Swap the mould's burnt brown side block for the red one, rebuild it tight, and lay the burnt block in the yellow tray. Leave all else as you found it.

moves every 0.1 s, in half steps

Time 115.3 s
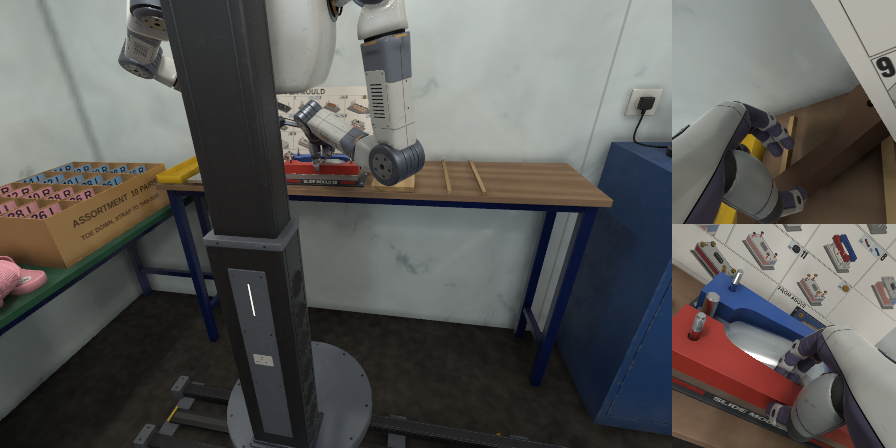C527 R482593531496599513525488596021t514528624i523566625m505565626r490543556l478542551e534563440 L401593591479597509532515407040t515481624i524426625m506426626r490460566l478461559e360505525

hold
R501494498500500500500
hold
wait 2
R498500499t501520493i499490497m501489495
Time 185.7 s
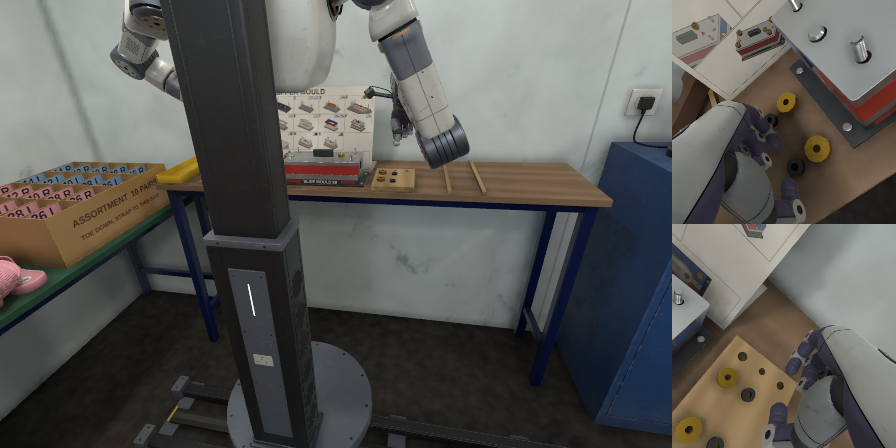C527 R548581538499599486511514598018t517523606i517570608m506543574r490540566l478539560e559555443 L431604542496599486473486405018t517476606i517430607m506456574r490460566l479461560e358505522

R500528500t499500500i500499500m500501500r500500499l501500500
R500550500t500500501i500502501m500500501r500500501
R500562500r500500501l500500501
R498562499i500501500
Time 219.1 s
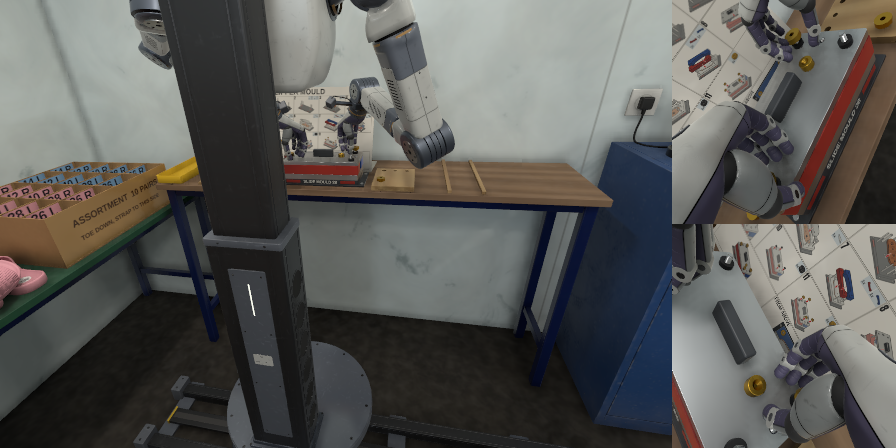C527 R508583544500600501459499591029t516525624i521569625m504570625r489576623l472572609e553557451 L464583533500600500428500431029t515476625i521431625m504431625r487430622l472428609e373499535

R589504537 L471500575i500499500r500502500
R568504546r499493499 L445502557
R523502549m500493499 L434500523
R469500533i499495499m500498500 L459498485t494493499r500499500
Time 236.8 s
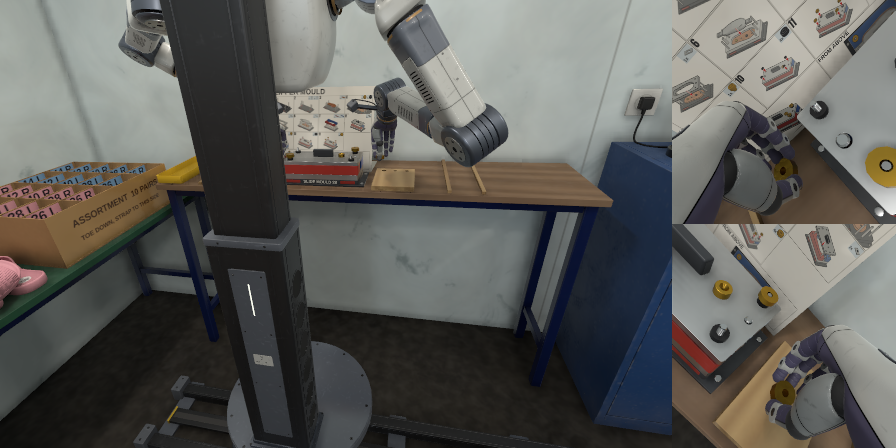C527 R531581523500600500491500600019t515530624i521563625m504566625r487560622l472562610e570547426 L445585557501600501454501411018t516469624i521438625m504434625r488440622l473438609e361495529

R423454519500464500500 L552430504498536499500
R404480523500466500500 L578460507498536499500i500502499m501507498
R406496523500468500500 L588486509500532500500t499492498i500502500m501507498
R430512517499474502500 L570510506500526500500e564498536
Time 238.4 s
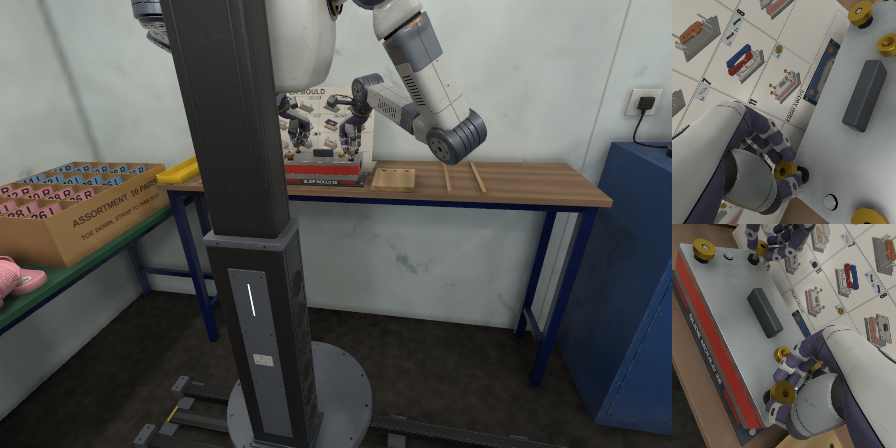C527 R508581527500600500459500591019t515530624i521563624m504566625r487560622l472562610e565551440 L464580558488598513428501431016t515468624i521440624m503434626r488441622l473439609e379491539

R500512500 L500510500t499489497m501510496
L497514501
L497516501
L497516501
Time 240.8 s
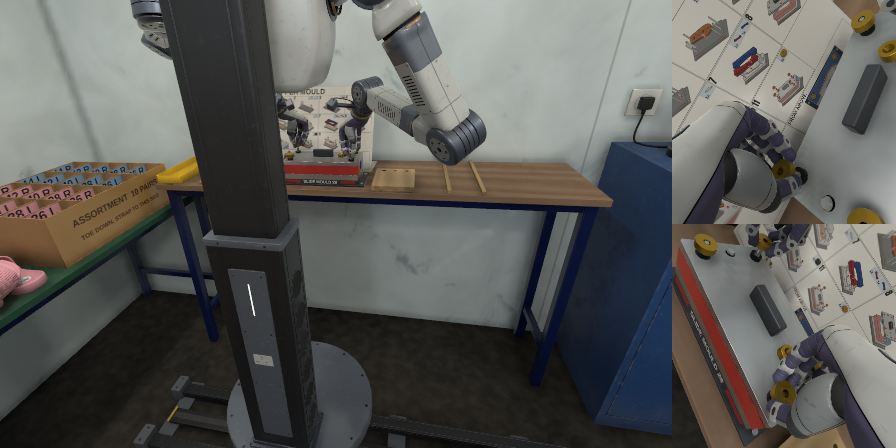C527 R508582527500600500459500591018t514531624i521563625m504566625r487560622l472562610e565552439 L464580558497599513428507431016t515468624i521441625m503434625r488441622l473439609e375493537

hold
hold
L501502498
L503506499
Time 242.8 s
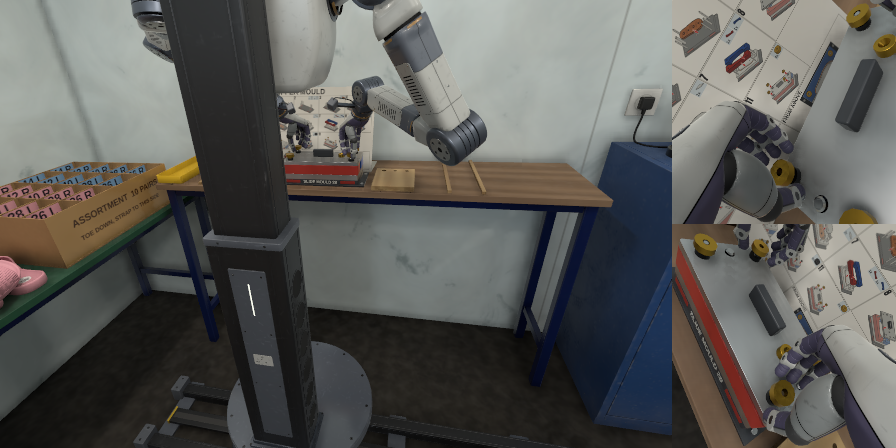C527 R508582527500600500459500591034t515522624i521571625m504572626r487572622l472574610e565552440 L464583558496599513428507431035t515478624i521430626m504427626r488429622l473427610e375495537

R506502502 L494500506496500499500
R518504509 L484502520488500498500m500501500
R530504517t500503499m500499499r500498500l501498500 L474502531482502496500t501496500i500502500m500501500r500502500l500502500e487466500
R534504519t501508499i500497500m500497499 L472500537481502493500t501491498i500505499m500502499e489462500
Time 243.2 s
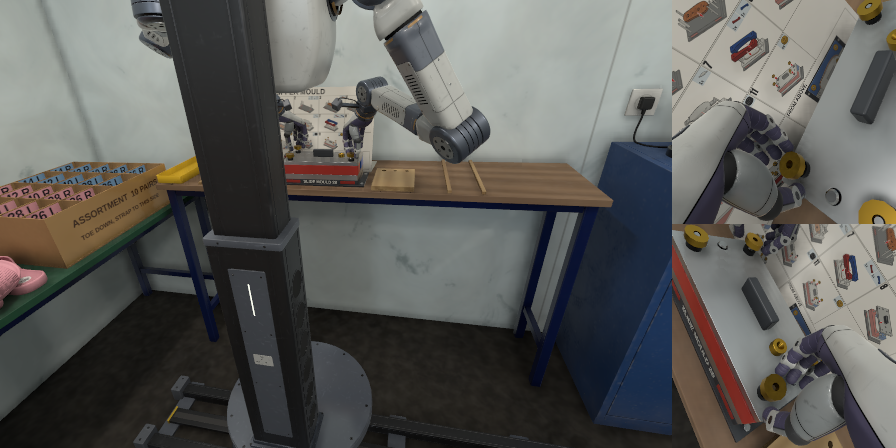C527 R512583529500600500459500591032t515524624i521571625m504571625r487571622l472573610e567551440 L461583561498600505428502431031t515476624i521430625m504428626r488429622l472427610e374492537

R520504520t500502500i500499500m500499500 L473500526485500495500t501497500i500502500
R496502522t500505500i500497500m500498500 L476500506t500502500i500499500m500502500
R464500510t499497500i500499500m499500500 L493500478
R435500487t500497500i500500501 L520500452
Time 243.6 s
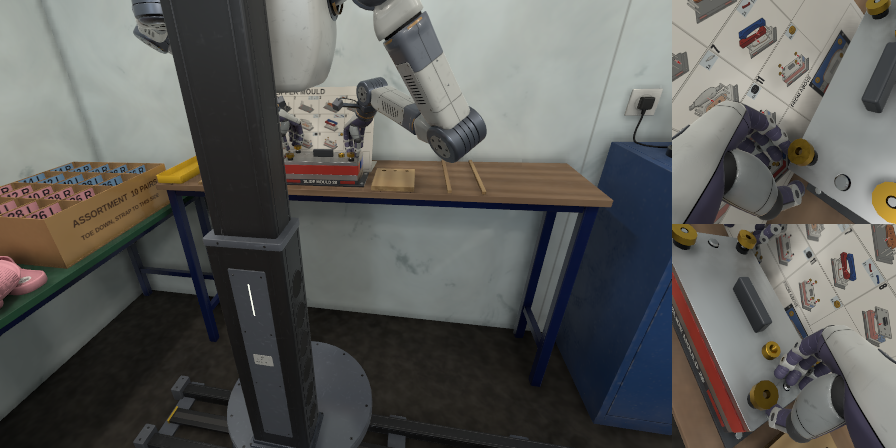C527 R511583532501600500460501591029t510525624i521568625m504569625r487570622l473572610e566551443 L458583561500600500428500430031t515476624i521429625m504431625r488430622l472428610e371488536

R426498458i500501500 L544500437
R431498432 L558500429i500504500e538528514
R476498442t508508500m501500500 L552500457i500505499
R530500475t502502500 L537500509i500501500m500505499
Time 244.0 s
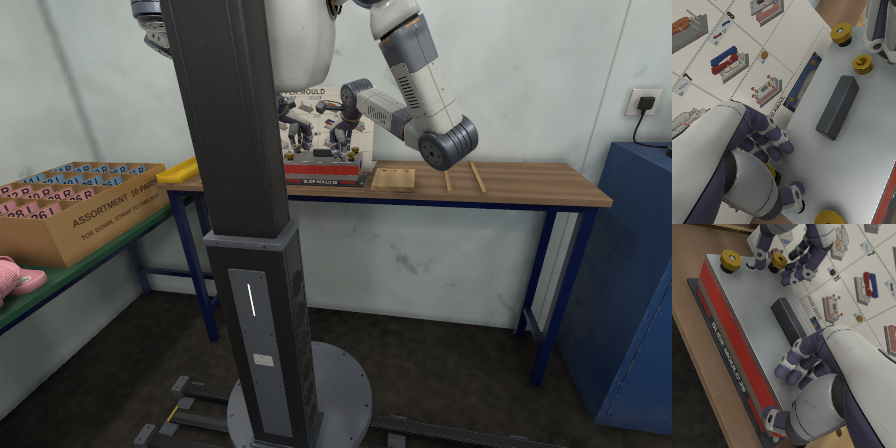C527 R502583522500600500459500591030t516524624i521569625m504570625r487570622l473572610e561554438 L467583552500600500428500430030t515476624i521431625m504430626r487428622l472428610e377493538

R572500513t500501500 L507502556r501505499
R588502538 L473500575
R566504545t499500500r500493499 L447502557m500499500e469472491
R521504548m499493499 L434500523t496498500m500499500
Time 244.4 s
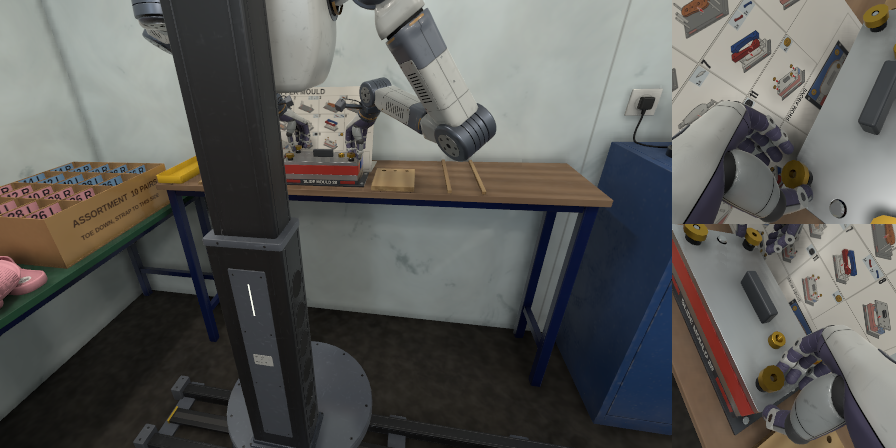C527 R514583529500600500459500591031t516524624i521572625m504570625r487570622l473572610e569549438 L462583563500600500428500430035t518481625i521431625m504431625r488431622l472428610e376490538

R469500533i499494499m499498500 L456498486t494493500
R431498503i500498500 L499500451t498497500
R426500464m500501500 L538500437
R435500434i500501500 L560502428
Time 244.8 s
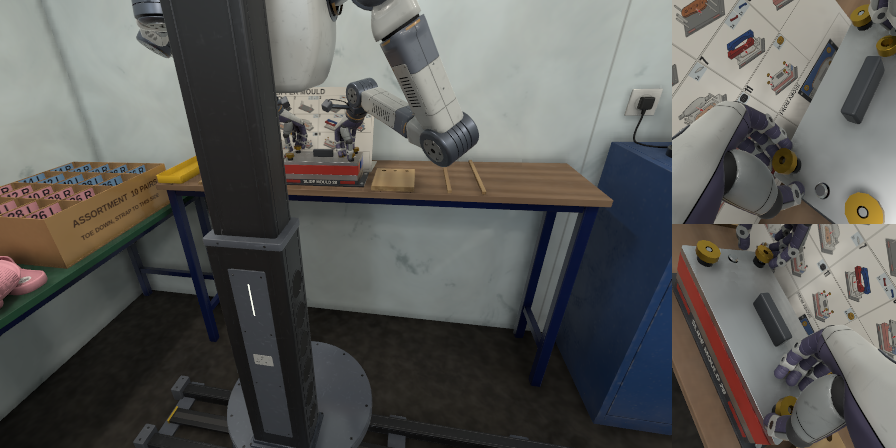C527 R503583528500600500459500591033t513521624i521569625m504569625r487569622l473572610e562553442 L463583556500600500428501430034t515475625i521428626m503425627r488431622l472428610e372491536

R481498442t505508500 L556502457i500506499m501503499e544518518
R534498476t501502500 L540502508i500502500m501506499e542496519
R572500513 L507500556m500502500
R586504538 L471500575i500499500
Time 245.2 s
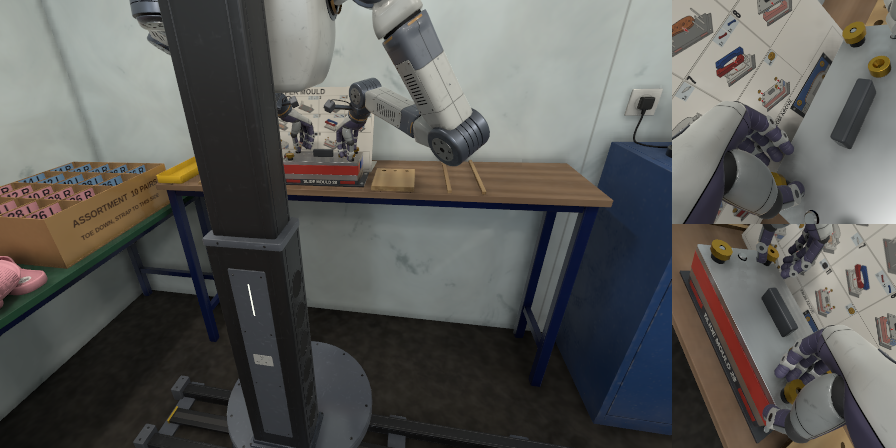C527 R508583524500600500459500591033t516525624i521569625m505576627r487573622l473572610e565551437 L467583559500600500428500430029t515476625i521431626m504431625r488430622l472428610e379492539

R566504545 L445502557
R523502549m500493499 L434500523m500499500
R471500534i499494500m500498500 L458498487t494493499
R431500503i500498500 L501502451
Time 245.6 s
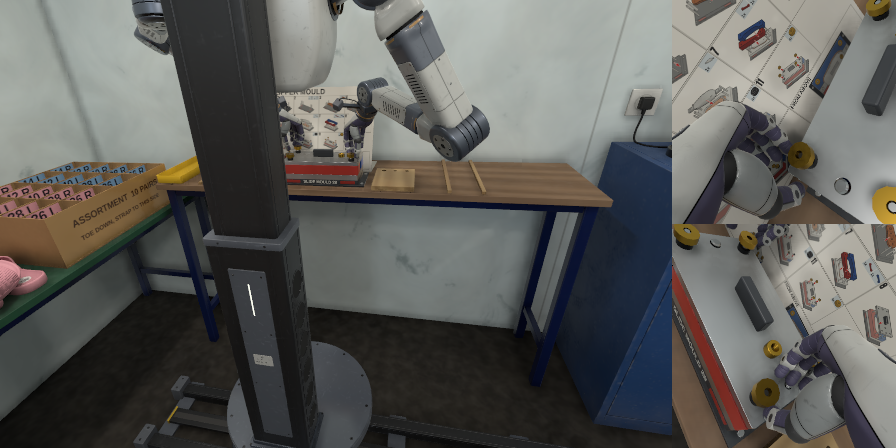C527 R511583532501600500459501591032t512522624i521569625m504569625r487570622l473572610e567550443 L458583561500600500428500430031t515476624i521429626m504430626r488431622l472428610e371489536

R426500464 L538502437t500499500e517522506
R434500436 L560502428i501504500e537524516
R478498443t505507500i500501500 L554500456i501506499m501503499
R532498476t501502500 L540500508i500502500m501506499
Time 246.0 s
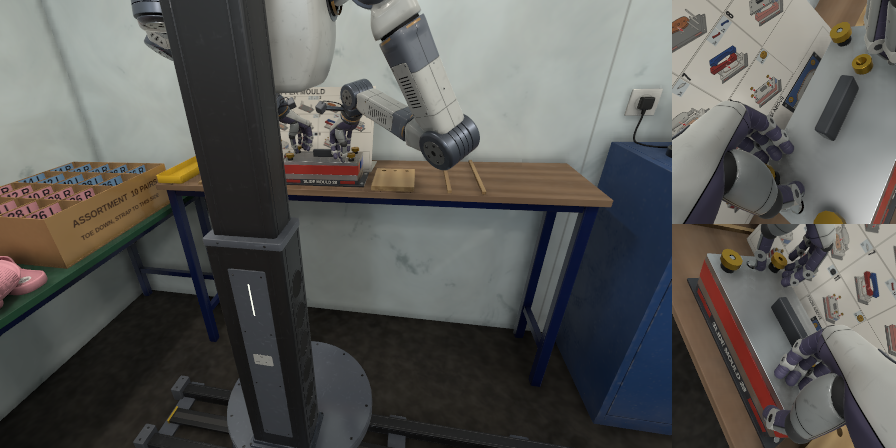C527 R502583522500600500459500591029t516525625i521569625m504569625r487570622l473572610e561554438 L468583552500600500428500430030t515475625i521431625m504430625r488428622l472428610e376494538

R572500513 L507500558m500502500
R588504538 L472502577i500499500
R568504546 L446502555
R523502549m500493498 L434500523m500499500e452480480
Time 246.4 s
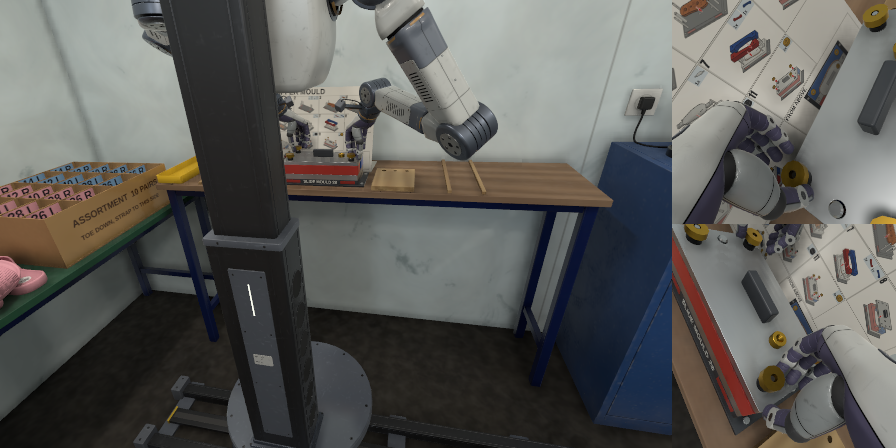C527 R514583529500600500459500591030t516525624i521572626m504570626r487570622l473572610e570548439 L462583563500600500428500430034t519480625i521431625m504431626r488431622l472428610e376491538

R469500533i499494499m500499499 L455498488
R431500503i500498500 L498500452t498497499
R426500464m500501500 L537502435t500499500
R434500436i500501500 L561502426
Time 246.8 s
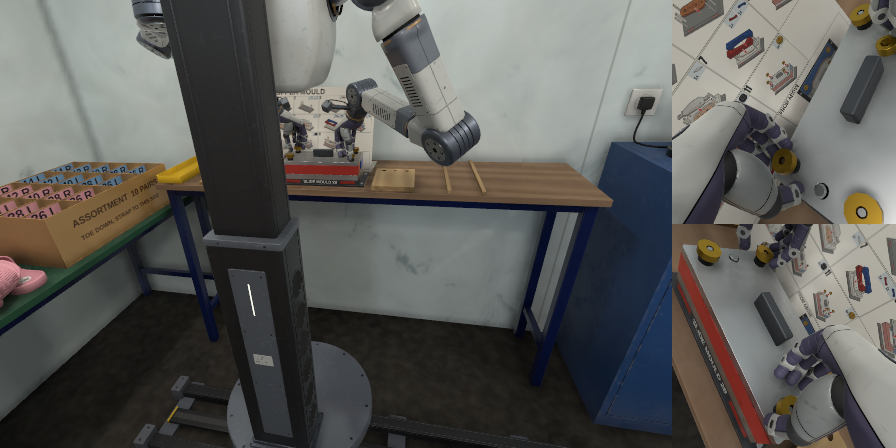C527 R503584528500600500459500591032t513521625i521569625m504569625r487570622l473572610e563553443 L463583556500600500428501430034t515475624i521428626m503425627r488430622l472428610e372492536

R480498444t505507499 L556502457i500506499
R534500476t501502500 L539500510i500502500m501506498e540496519
R572500513 L507500558m500502499
R587504536t499499500 L473500575i500499500
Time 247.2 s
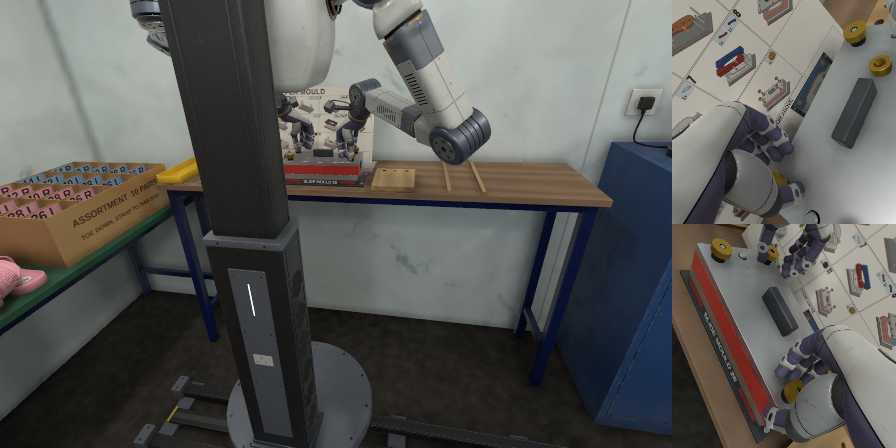C527 R508583524500600500459500591032t516525625i521570625m505576626r487573622l473572610e566551437 L467583559500600500428500430029t516476625i521431625m504431625r488430622l472428610e379493539

R566504545 L446504555
R523502549i500497500m499493499 L434500523
R469500533i500494500m500498500 L456498486
R430500504i500498500 L499500451t497497499e488512491
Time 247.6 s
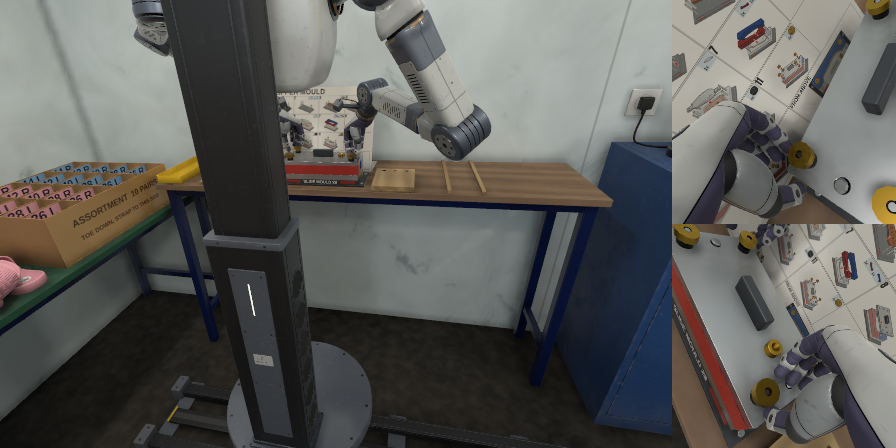C527 R510584532500600500459501591032t512521624i521569626m504569625r487570622l473572610e568550443 L458583561500600500428500430031t515476625i521429625m504431625r488431622l472428610e371490535

R425500466 L538500435t499499499e519520507
R435498434t508507500i500501500 L560502428i500504500
R481498442t505508500i500501500 L556502457i500506499
R532500476t501502500 L540502508t500501500i500502500m501506499
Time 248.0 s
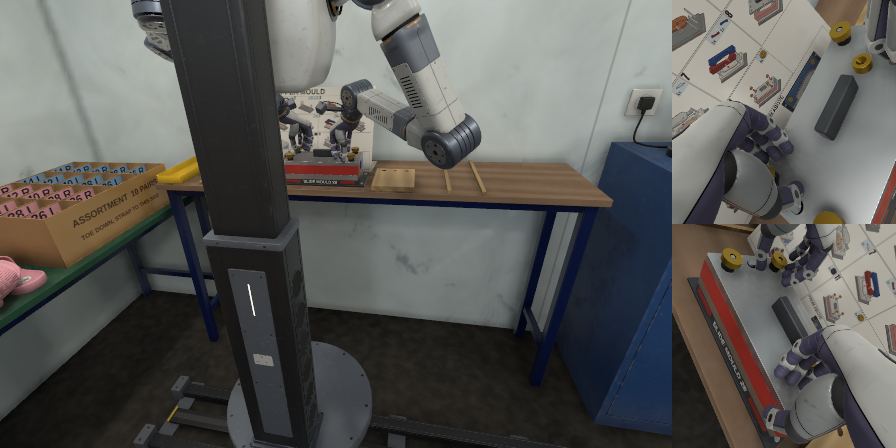C527 R502583522500600500459500591029t516525624i521569626m504569625r487570622l473572610e562553438 L468583552500600500428500430029t515475624i521431625m504431625r488429622l472428610e376495537

R572500513 L505500557m500501500
R588504538 L470500576i500499500
R568504546 L446502555e469470491
R523502549m499493498 L434500523t496498500
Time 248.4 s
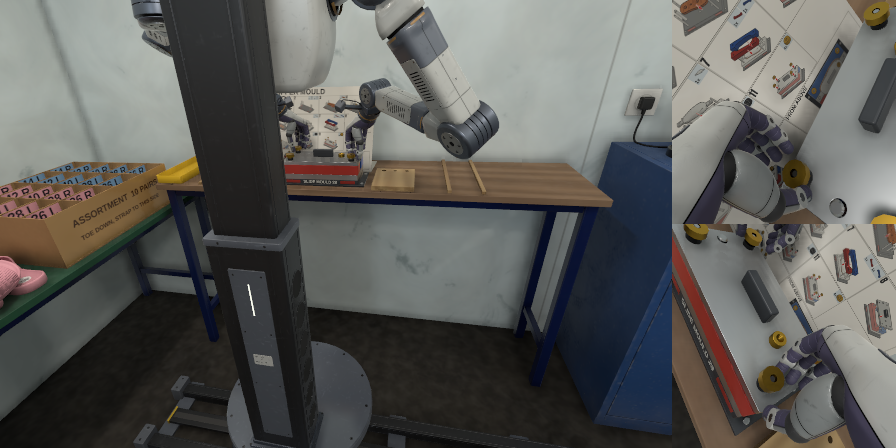C527 R514584529500600500459500591031t515524624i521571626m504570625r487570622l473572610e571548439 L462584563500600500428500430034t517480625i521431625m504431625r488431622l472428610e375491538

R469500531i499495499m500499500 L459498485t494493499
R431500503 L499502451
R425500466 L538502437t500499500
R434500436t507507500i500501500 L560502428i501504500
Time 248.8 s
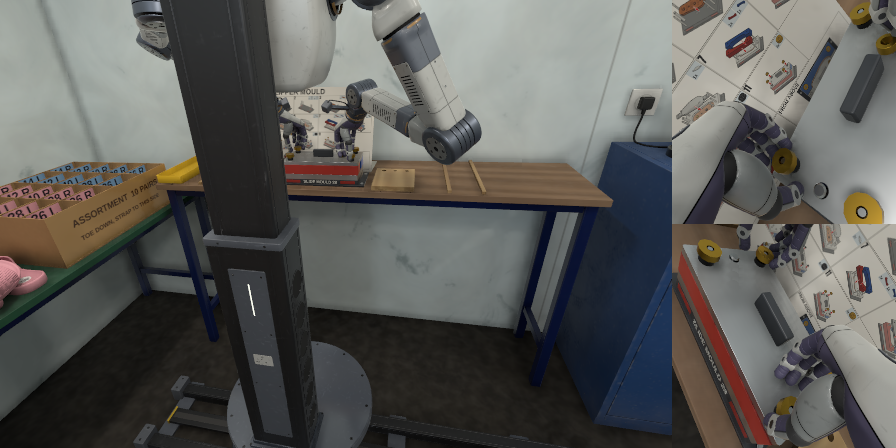C527 R503584528500600500459501591032t513521625i521569625m504569626r487570622l473572610e564552443 L463584556500600501429501430034t514475624i521428625m503425626r488431622l472428610e372493536

R483498443i500501500 L556500457i500506499
R535498474t501502500 L540500508i500502500m501506499e542498519
R572500513 L507500556m500501500
R588504538 L473502575i500499500
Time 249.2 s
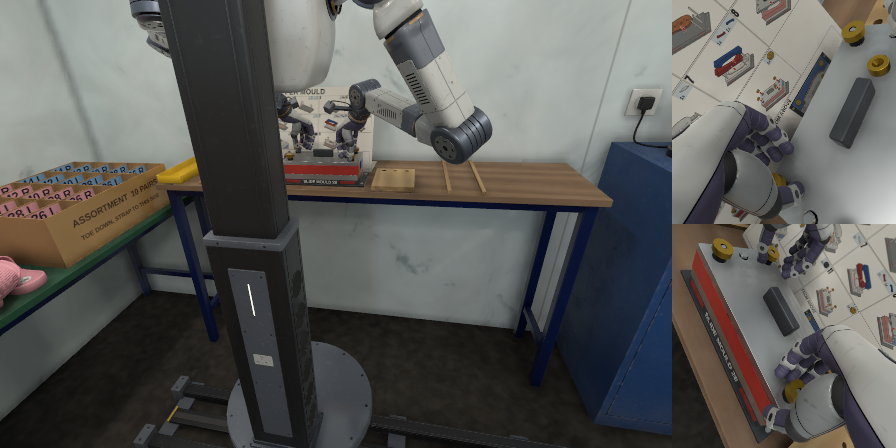C527 R508583524500600500459500591033t515525625i521570625m505576627r487574622l473572610e567550438 L467584559500600500428500430029t515476624i521431625m504431625r488430622l472428610e378494538

R568504548m499497499 L445502557
R523502549i500497500m499493498 L434500523
R469500531i500495500 L455498488t493493499
R431500503m500500499 L499502451e488512491
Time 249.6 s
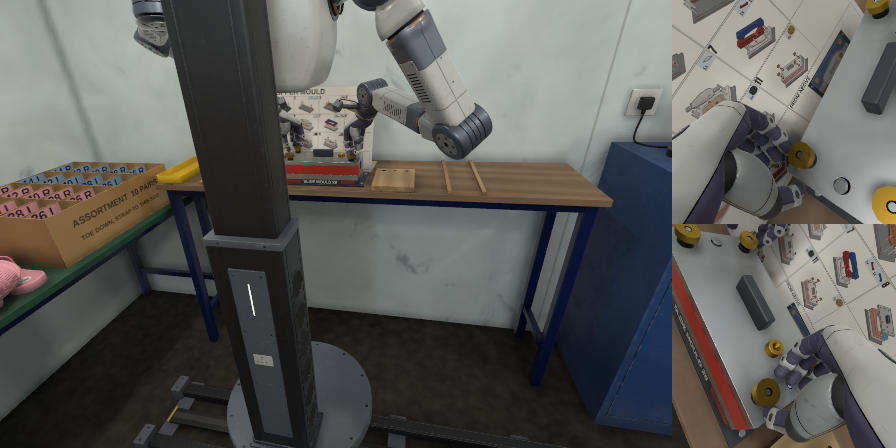C527 R511584532501600500459501591032t512522625i521569626m504569625r487570622l473572610e569549443 L458584561500600500428500430031t515476624i521429625m504431625r488431622l472428610e371491535

R425500466m500501500 L538500435t500499500e517520506
R434500436 L560500428i501504500
R481500442t505507499 L556502457i500506500m501503499
R535498474t501502500i500501500 L540502508i500502500m501506498
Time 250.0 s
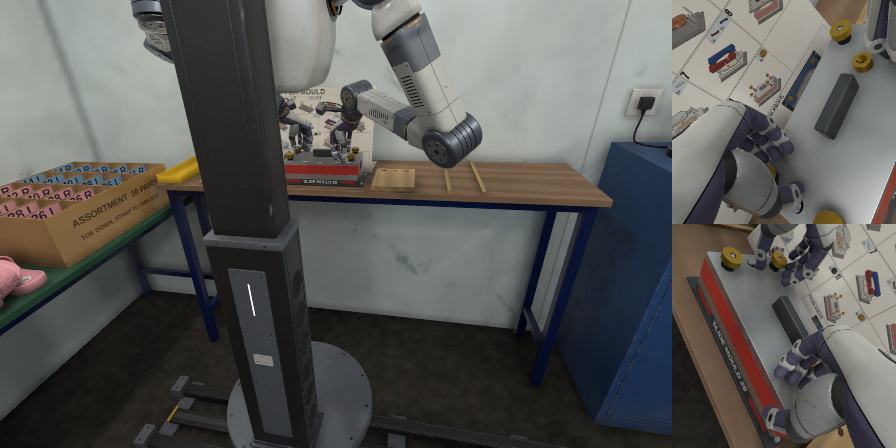C527 R502584522500600500459500591029t516525624i521569626m504570625r487570622l473572610e563553439 L468584552500600500428500430030t515475624i521431626m504430625r488428622l472428610e376496537

R572500513 L507500556m500501500
R588502538t499499500 L472500577i500499500e490466503
R576504536 L458502562i500499500
R544502518m500493499 L471500534
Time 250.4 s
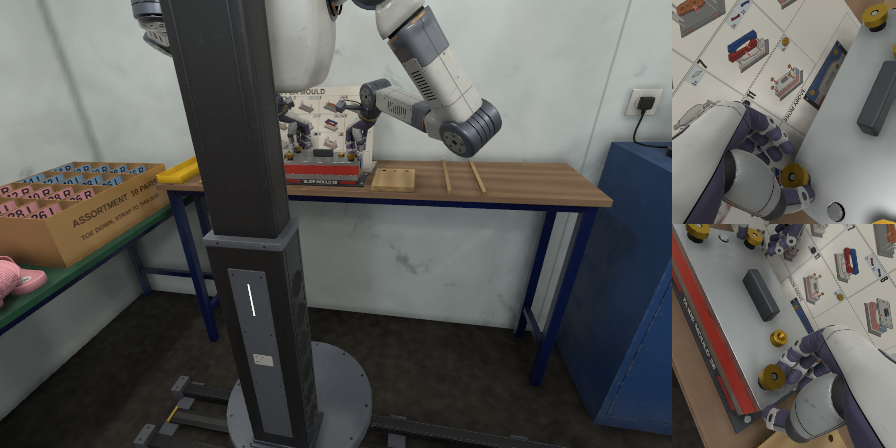C527 R515584527500600500459500591033t515524625i522574626m504570625r487570622l473572610e572547439 L463584564500600499428500430038t520484625i521431625m504431626r488431622l472428610e376492538

R516502504500502500500i499493499m500498500 Lt494492499
Ri499495499 L501498504t495490499
Lt497490498
Ri500496499 Lt498490498
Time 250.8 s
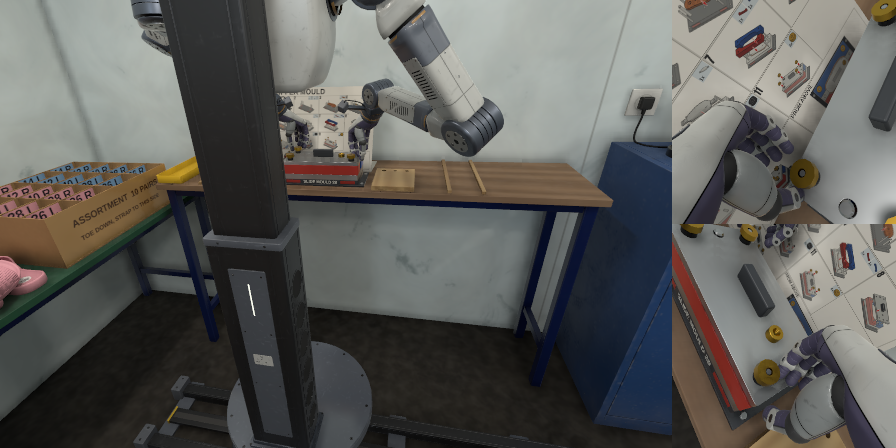C527 R516584528500600500460500592030t515524624i521569625m504569625r487570622l473572610e573547438 L462584565500600500428500430032t512477624i521431625m504431626r488431622l472428610e375491538

Lt500491498
R492500510 L489498494t502494499
R478498530i500499500 L465496485t503495500
R456498529 L469496469t504497500
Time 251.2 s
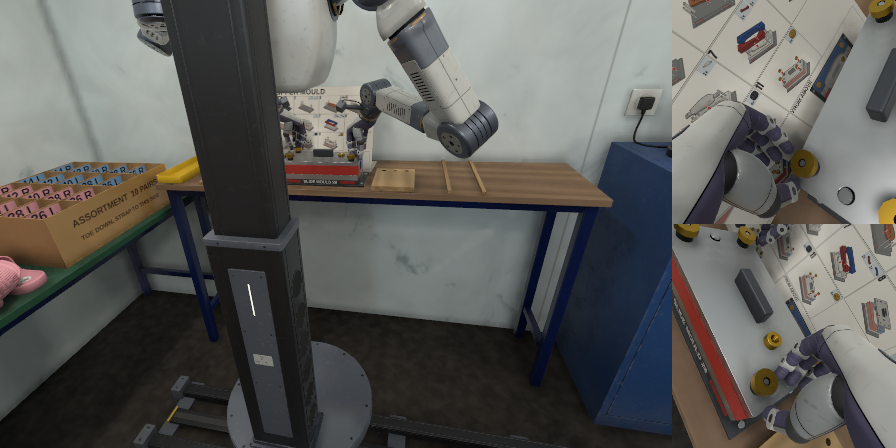C527 R513584531500600500460500592029t515524624i521567625m504569625r487570622l473572610e571548441 L459583563500600500428500430024t513470623i521431625m504431626r488431622l472428610e373491536

R432498501i500502500 L501498451t502503501
R426500464i500502500 L538500437t501505501
R435500434t508507500 L559502430t500505501i500505499e538528514
R481498442t505508499 L554502458i500506499
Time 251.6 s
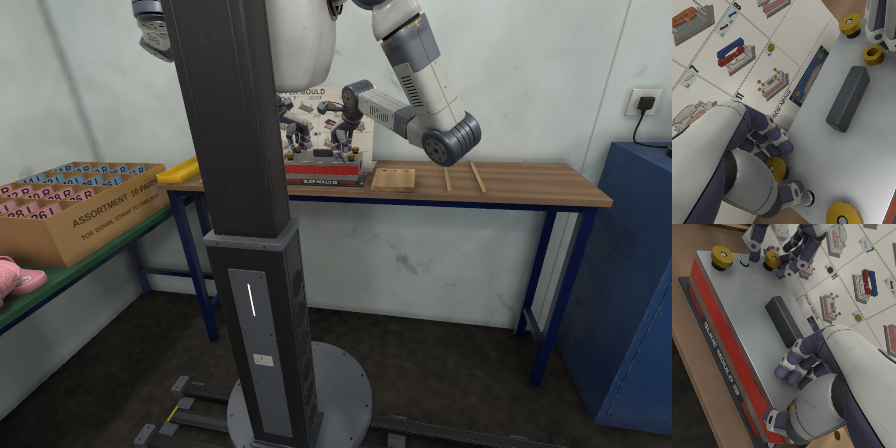C527 R501584524500600500460500592030t515523625i521569625m504569625r487570622l473572610e563553441 L466583553500600500428501430030t515475624i521431625m503428626r487426622l472428610e373494536

R532498476t501502500 L539502510498502499500i500501500m501506498
R572500513 L507502556m501501499
R588504538 L473500575
R576504536 L445502557
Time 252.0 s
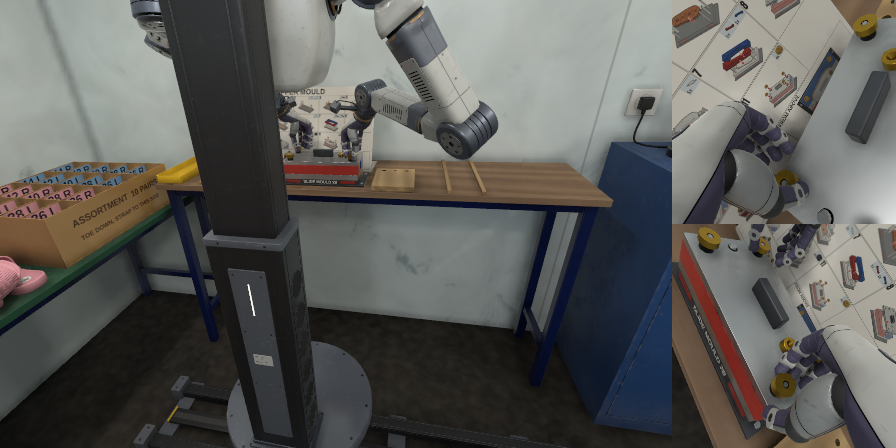C527 R512584527500600500459500591033t515524625i522574626m504572626r487570622l473572610e570548438 L465584561501600499428500431034t522480625i521431625m504431625r488431622l472428610e377493538

R544502518m499493498 L434500523e454478481
R516500504i499494500m500499500 L456498486
Ri500497500 L501500451
Ri500499500 L538502435
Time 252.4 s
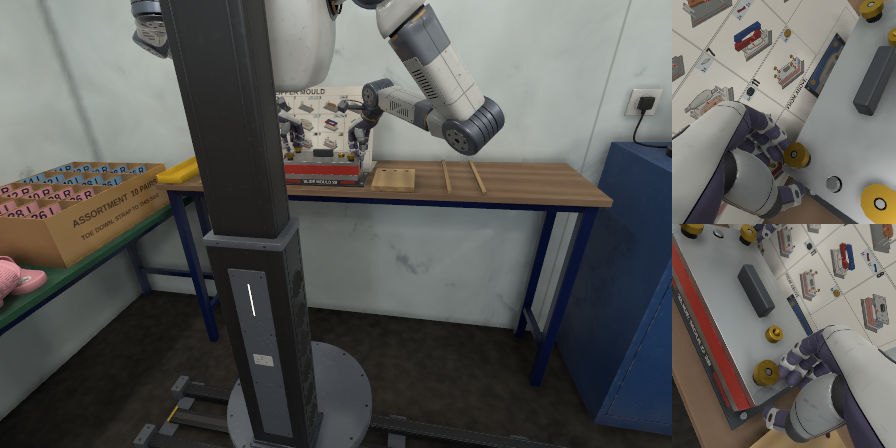C527 R516584528500600500460500592030t515524625i521569626m504569626r487570622l473572610e573546439 L460583559501600500428501430033t515476625i520424626m504430625r488431622l472428610e370492535

L562502429
L557502455i501507499
L540500506i500502500m500507499e540500519
L505500555m500502500e522480515
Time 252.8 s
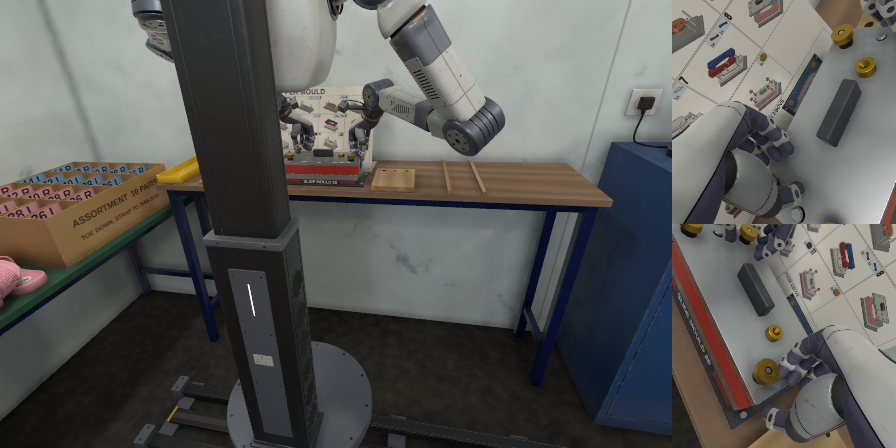C527 R516584527500600500460500592030t515524625i521570626m504569626r487570622l473572610e573546439 L469583555500600500428500431029t515476625i521432625m504431625r488430622l472428610e377496537

L469500574i500499500
L443502556
L430500523
L452498491t493494499
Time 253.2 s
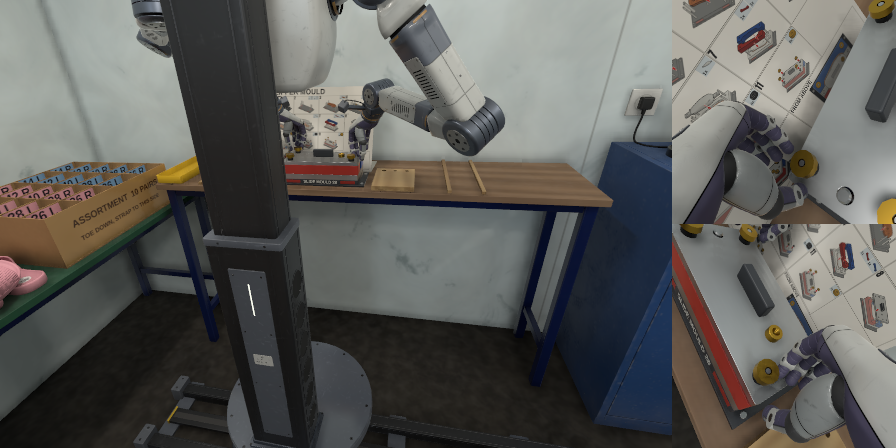C527 R516584528500600500460500592030t515524625i521569625m504569626r487570622l473572610e573546439 L459583563500600500428500430031t516477625i521431625m504431625r488431622l472428610e372491536

L501500451t498497499
L542500437e521526506
L565502428t499500500e539530514
L559502455i500507499e543520518
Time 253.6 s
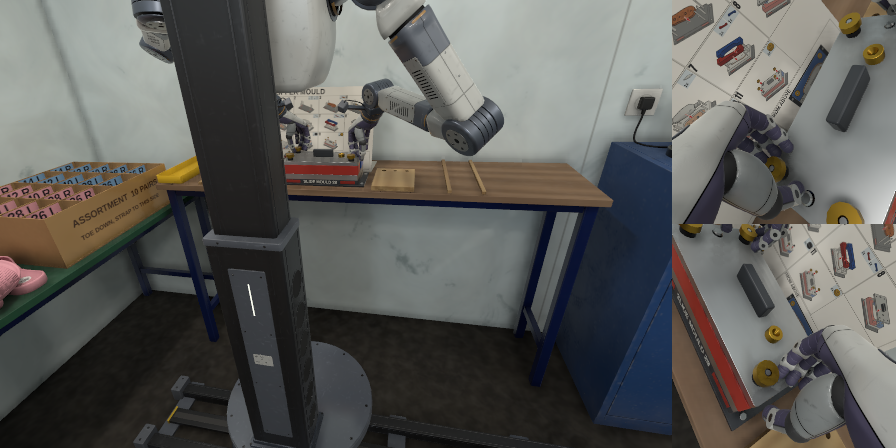C527 R516584528500600500460500592030t515524625i521569625m504569626r487570622l473572610e573546439 L466584553500600500428500430031t515475624i521430625m504429626r487426622l472428610e373495536

L540500508i500502500m500506499e538500518
L503500556m500501500
L467500573
L442502555
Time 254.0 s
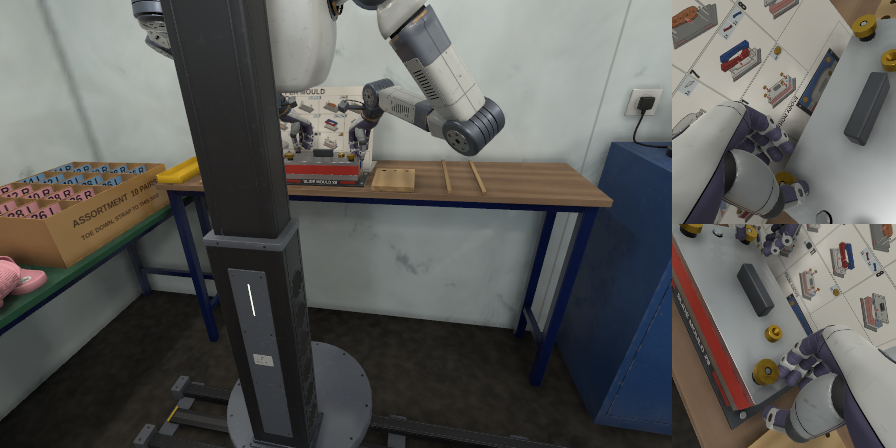C527 R516584528500600500460500592030t515524625i521569625m504569626r487570622l473572610e573546439 L466584561501600499428500431031t525477625i521431626m504431625r488431622l472428610e377493538

L432500524
L448502492t488498500
L498502452t495497499
L540500436t499499500e521524506
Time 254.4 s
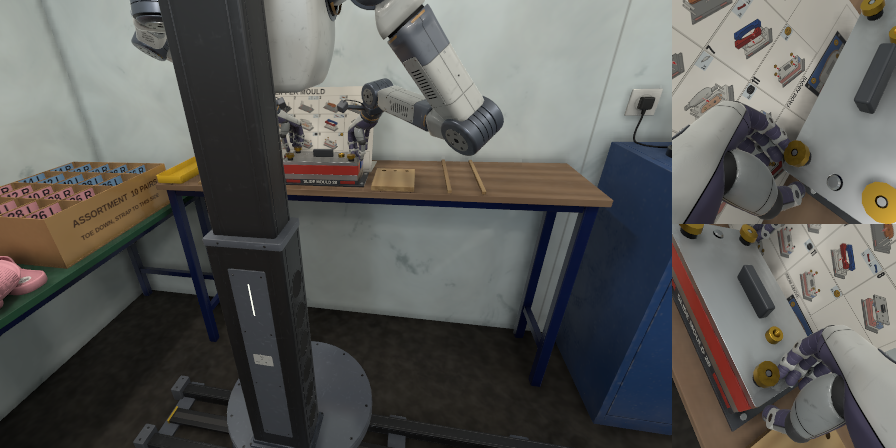C527 R515584528500600500460500592030t515524625i521569625m504569626r487570622l473572610e573546439 L459584559501600500429501430033t514476624i520424626m504431625r488431622l472428610e369493534

L565502428e539524516
L562500452i500509498e544518518
L540500506i500502499m501506498
L505500555
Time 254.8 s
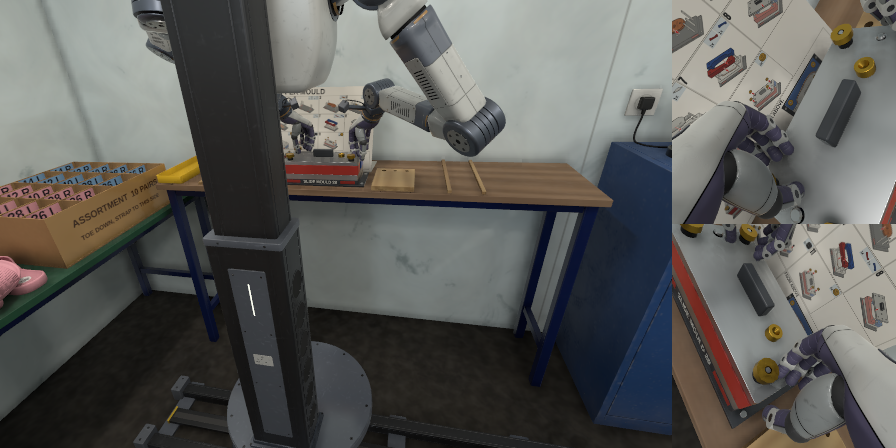C527 R516584527500600500460500592030t515524625i521570626m504569626r487570622l473572610e573546439 L469584555500600500428500431029t514476625i521432625m504431625r488430622l472428610e377496537

L468500576i500499501
L442502555m500499501
L430500523
L446502491t487499500e458490481
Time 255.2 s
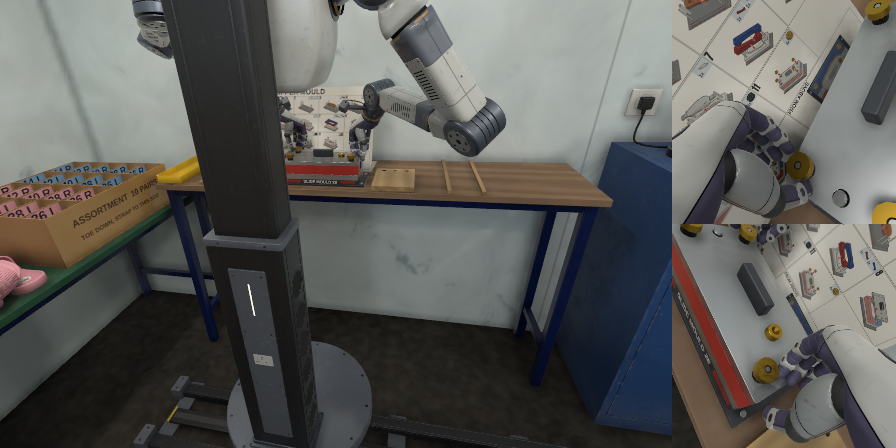C527 R516584527500600500460500592030t515524625i521570625m504569626r487570622l473572610e573546439 L459584563500600500428500430031t518477625i521431626m504430626r488431622l472428610e372493536

L494502457t490497499e488510491
L540502438t498499500e518524504
L562502429e536532511
L562500452t501500500i500508498m500502499
